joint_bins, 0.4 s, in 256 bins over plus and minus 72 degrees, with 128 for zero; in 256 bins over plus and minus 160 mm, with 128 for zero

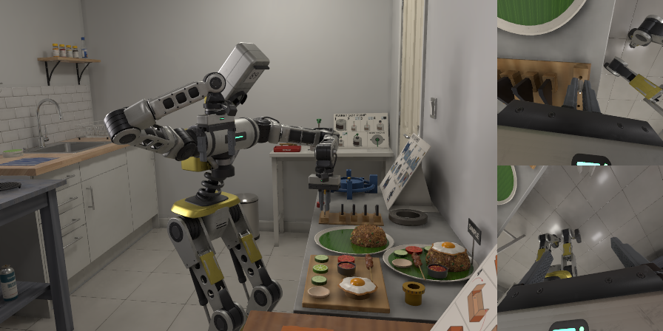R joints 142 70 -105 120 -57 110 -126, 300 -290 325, 0 0 -100, 0 -100 0, 110. L joints 75 46 -84 114 78 -90 -4, 393 167 60, 0 0 -100, -95 -32 0, 11. Torso joints 376. Base. Camera 1190 -1188 534, -64 74 -19, 76 65 -4

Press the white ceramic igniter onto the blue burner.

128 128 128 128 128 128 128 255 130 157 136 137 137 125 119 0 128 128 128 128
